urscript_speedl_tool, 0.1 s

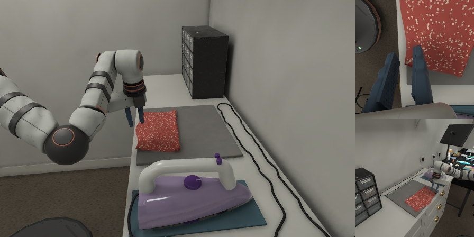R -133 365 658, 1 98 19, 90 -9 42, 26. Camera 459, -1 48 88, 100 1 0

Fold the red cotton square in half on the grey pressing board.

speedl(in_tool([-0.102, -0.027, -0.003, 0.14, -0.13, -0.03]), a=5)
rq_move(185)
